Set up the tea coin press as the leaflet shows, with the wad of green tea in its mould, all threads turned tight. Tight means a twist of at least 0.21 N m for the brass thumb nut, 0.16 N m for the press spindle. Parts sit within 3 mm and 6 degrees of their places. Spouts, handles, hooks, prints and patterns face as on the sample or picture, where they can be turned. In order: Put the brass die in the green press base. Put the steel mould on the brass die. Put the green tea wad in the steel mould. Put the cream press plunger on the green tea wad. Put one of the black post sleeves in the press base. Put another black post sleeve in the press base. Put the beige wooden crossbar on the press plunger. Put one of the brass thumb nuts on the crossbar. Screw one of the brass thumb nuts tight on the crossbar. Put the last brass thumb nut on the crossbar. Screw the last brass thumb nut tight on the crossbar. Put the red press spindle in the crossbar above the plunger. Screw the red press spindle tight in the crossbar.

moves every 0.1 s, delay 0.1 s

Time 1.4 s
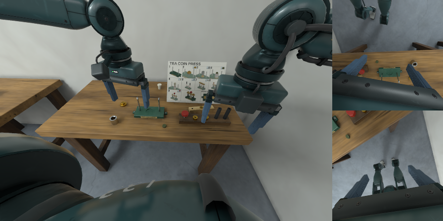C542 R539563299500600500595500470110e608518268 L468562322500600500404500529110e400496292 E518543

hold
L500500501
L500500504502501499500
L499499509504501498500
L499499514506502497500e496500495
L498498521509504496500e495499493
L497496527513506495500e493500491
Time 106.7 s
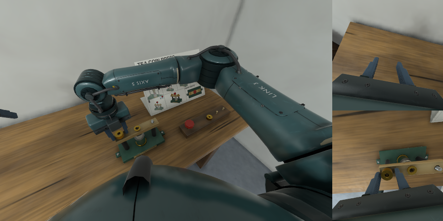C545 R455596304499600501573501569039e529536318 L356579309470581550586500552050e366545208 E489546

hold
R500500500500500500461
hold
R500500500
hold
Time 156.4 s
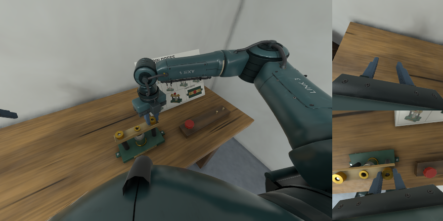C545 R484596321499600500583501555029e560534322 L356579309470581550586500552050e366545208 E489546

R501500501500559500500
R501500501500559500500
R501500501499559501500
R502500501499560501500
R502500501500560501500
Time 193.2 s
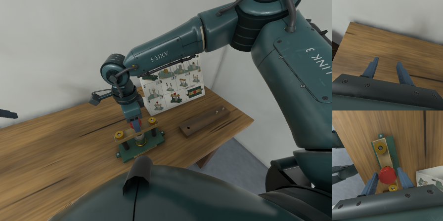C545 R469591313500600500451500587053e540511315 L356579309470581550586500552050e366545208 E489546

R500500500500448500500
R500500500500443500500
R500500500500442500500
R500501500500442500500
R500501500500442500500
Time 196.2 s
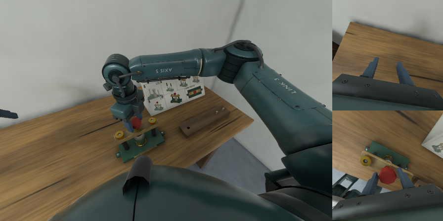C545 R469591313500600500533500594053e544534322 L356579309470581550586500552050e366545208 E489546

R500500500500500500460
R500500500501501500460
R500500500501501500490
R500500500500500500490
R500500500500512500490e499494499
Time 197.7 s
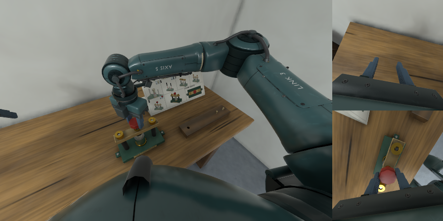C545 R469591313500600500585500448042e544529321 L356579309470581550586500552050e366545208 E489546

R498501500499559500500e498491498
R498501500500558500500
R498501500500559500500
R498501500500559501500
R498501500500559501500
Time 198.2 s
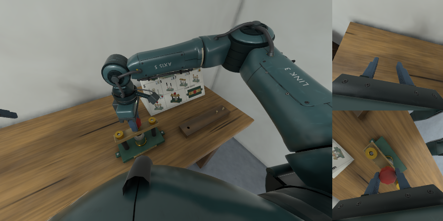C545 R469591313501600500498500400042e543525320 L356579309470581550586500552050e366545208 E489546

R498501501500559501500
R498501501500559501500
R498501501500559501500
R498501501500558501500
R498501501500558501500e497488496
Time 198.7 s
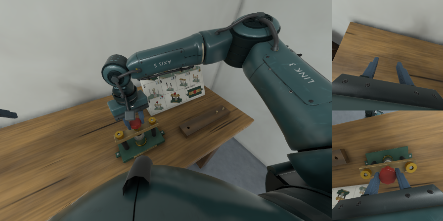C545 R469591313500600500412500452042e543522319 L356579309470581550586500552050e366545208 E489546

R498501501500558501500
R498501501500559501500
R498501501500559500500
R499501501500559500500
R499501501500558501500
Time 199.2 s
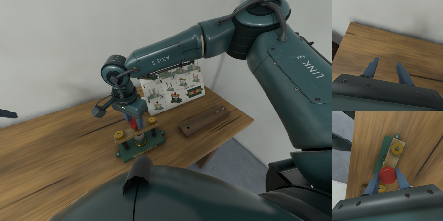C545 R469591313500600500415500552042e541516317 L356579309470581550586500552050e366545208 E489546

R499501501500546500500
R499501501501523500500
hold
hold
hold
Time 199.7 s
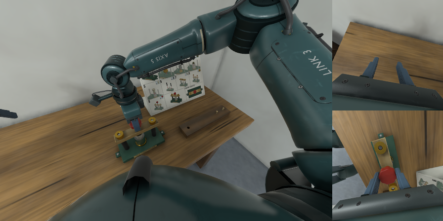C545 R469591313500600500452500588042e540512316 L356579309470581550586500552050e366545208 E489546

R499500501500500501511
hold
hold
hold
R501500500501487500500
R501500500501465500500
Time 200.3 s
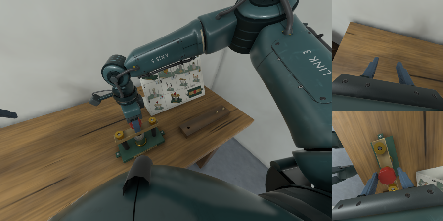C545 R469591313499600500453500588053e540512316 L356579309470581550586500552050e366545208 E489546

R500501500500448499500
R500500500500442500500
R500500500500442500500
R500500500500442500500
R500500500500442500500
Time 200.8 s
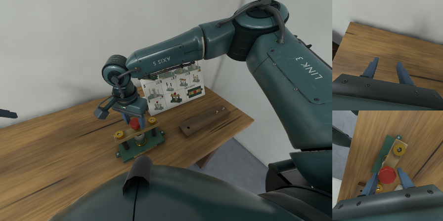C545 R469592313500600500403500523053e542518318 L356579309470581550586500552050e366545208 E489546

R500500500500442500500
R500500500500441500500e501506502
R500501500501442500500
R500500500501442500500
R500500500500442500500
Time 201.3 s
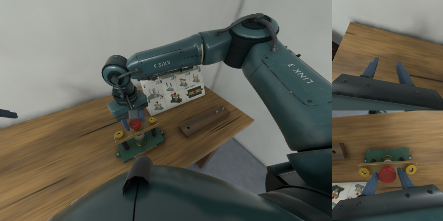C545 R469592313500600500431500427053e543522320 L356579309470581550586500552050e366545208 E489546

R500500501500442500500
R500500500500441500500
R501500500500442500500
R500500500500442500500
R500500500500442500500
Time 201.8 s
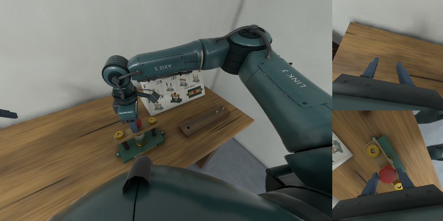C545 R469592313500600500529500404053e543527321 L356579309470581550586500552050e366545208 E489546

R500501500500442500500e500505501
R500500500500442500500
R500500500500442500500
R500500500500442500500
R500500501500442500500
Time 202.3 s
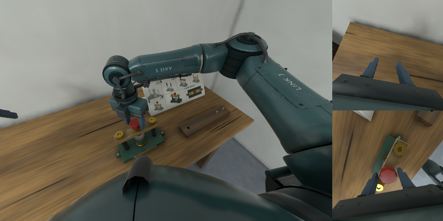C545 R469592313500600500597500477053e544531321 L356579309470581550586500552050e366545208 E489546

R500500500500442500500
R500500500500442499500
R500500500501441500500e499501500
R500500500500441500500
R500500500500455500500
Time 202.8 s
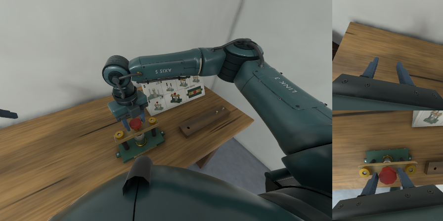C545 R469592313500600500568500573053e544533322 L356579309470581550586500552050e366545207 E489546

R500500500500477500500
hold
hold
R500500500500500500460
R500500500500500500460
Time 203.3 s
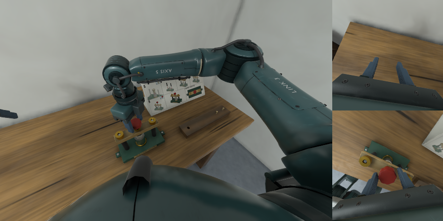C545 R469592313500600500533500594053e544534322 L356579309470581550586500552050e366545208 E489546

R500500500500500500460
R500500500500500500460
R500500500500500500490
R500500500500500500490
R500500500500513500490
R500500500500535500500
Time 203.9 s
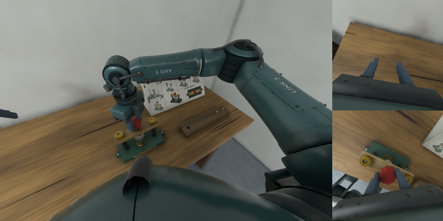C545 R469592313500600500533500594042e544534322 L356579309470581550586500552050e366545208 E489546

R500501500500552500500
R500501500500557500500
R500501500500558500500
R500501500500558500500e499493499
R499501500500558500500
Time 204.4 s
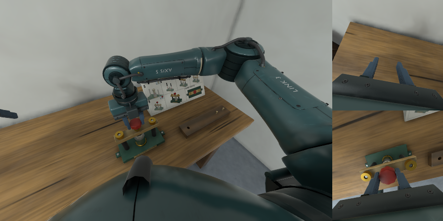C545 R469592313500600500593500538042e544532322 L356579309470581550586500552050e366545208 E489546

R499501500500558500500
R499501500500559500500
R499501500500559500500
R499501500500558500500
R499501500500558500500
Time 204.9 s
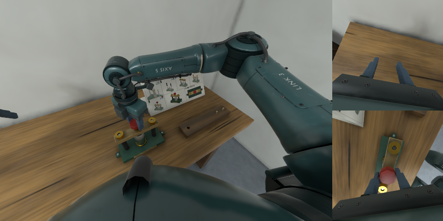C545 R469592313500600500579500439042e544530321 L356579309470581550586500552050e366545208 E489546

R498501500500559500500e498491498
R498501500500558500500
R498501500500558501500
R498501500500559501500
R498501501500558501500
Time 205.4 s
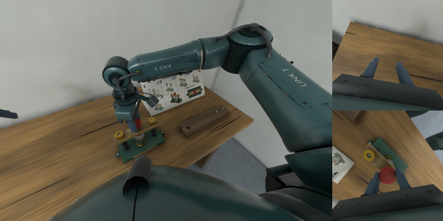C545 R469592313500600500487500401042e543526320 L356579309470581550586500552050e366545208 E489546

R498501501500559501500
R498501501500559500500
R498501501500559500500e498490497
R498501501500559501500
R498501501501559500500
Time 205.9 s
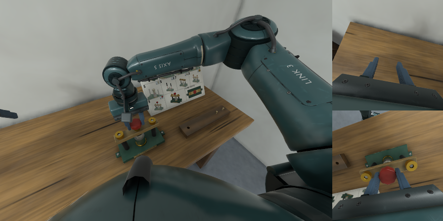C545 R469592313500600499408500462042e542522319 L356579309470581550586500552050e366545208 E489546

R498501501501558500500
R499501501500558500500
R499501501500558500500
R499501501500559500500
R499501501500546500500
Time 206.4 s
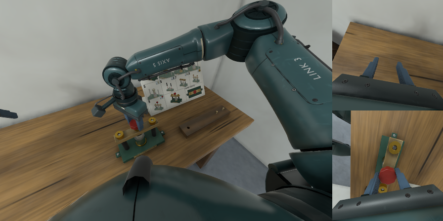C545 R469593313500600500421500561042e541517318 L356579309470581550586500552050e366545208 E489546

R499500501500524500500
hold
hold
R499500501500500500511
hold
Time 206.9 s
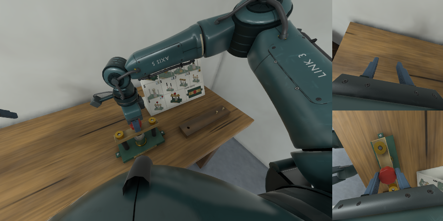C545 R469593313500600500453500588042e541515317 L356579309470581550586500552050e366545208 E489546

hold
hold
R500500499500496500500
R500500499500478500500
R500500500500458500500e502505502
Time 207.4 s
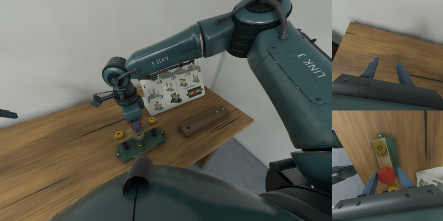C545 R469593313500600500451500587053e541515317 L356579309470581550586500552050e366545208 E489546

R501500501501447500500
R500500500501445500500
R500501500500445500500
R500501500500445500500
R500500501500445500500
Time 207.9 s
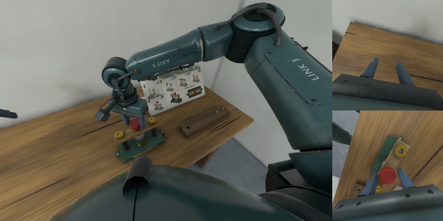C545 R469593313500600500402500518053e542519318 L356579309470581550586500552050e366545208 E489546

R501500500500445500500
R500500500500445500500
R500500500500446500500
R500500500500445500500
R500500500500445500500
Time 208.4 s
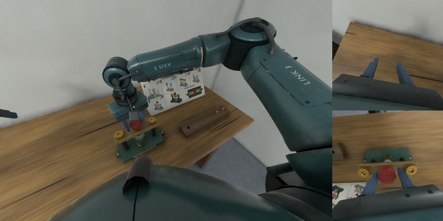C545 R469593313500600500431500428053e543524320 L356579309470581550586500552050e366545208 E489546

R500500500500445500500e501504501
R500500501500445500500
R500500500500445500500
R500500500500445500500
R500500500500445500500
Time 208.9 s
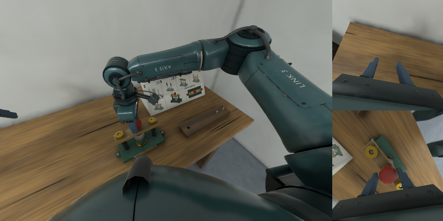C545 R469593313500600500522500402053e543527321 L356579309470581550586500552050e366545208 E489546

R501500500500445500500
R500500500500445500500
R500500500500445500500
R500501500500444500500e499501500
R500500500500444500500
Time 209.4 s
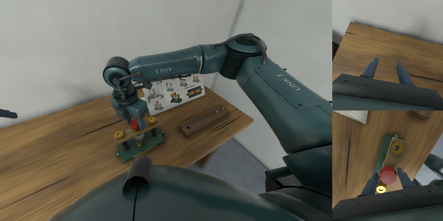C545 R469593313500600500593500464053e544531321 L356579309470581550586500552050e366545208 E489546

R500500500500445500500
R500500500500449500500
R500500500500467500500
R500500500500486500500
hold
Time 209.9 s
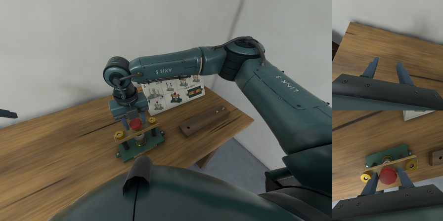C545 R469592313500600500588500548053e544532322 L356579309470581550586500552050e366545208 E489546

R500500500500500500460
R500500500500501500460
R500500500500501500460
R500500500500500500460
R500500500500504500490
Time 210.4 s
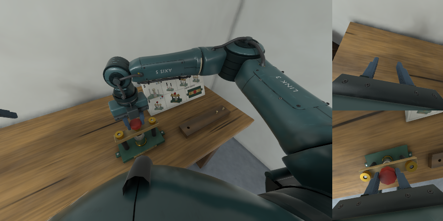C545 R469593313500600500587500550042e544532322 L356579309470581550586500552050e366545208 E489546

R500500500500523500490
R500500500500543500490
R500500500500554500500
R499500499500556500500
R499500499500557500500
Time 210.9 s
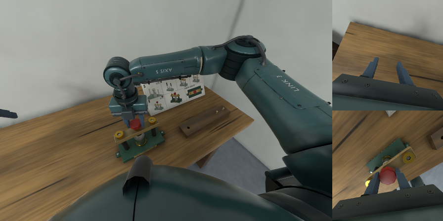C545 R469593313500600500600500502042e544531322 L356579309470581550586500552050e366545208 E489546

R499500499500557500500
R499500500500557500500e500493499
R498500500500557500500
R498500500500558500500
R498500500500558501500
